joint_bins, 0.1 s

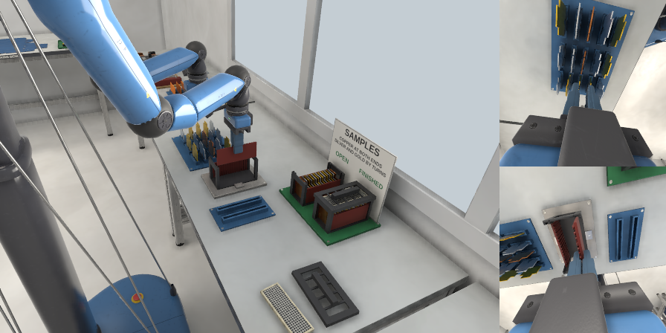R joints -32 18 77 0 -95 31, 478 33 946, 0 0 -100, 1 -100 0, 6. L joints 19 6 94 0 -100 -109, 452 344 947, 0 0 -100, -100 -1 0, 16. Torso joints 845. Base. Camera 122 -825 1478, 36 76 -54, 91 -41 2

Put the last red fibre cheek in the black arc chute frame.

128 128 128 128 129 128 1 128 128 128 128 128 128 43 128 128 128 128
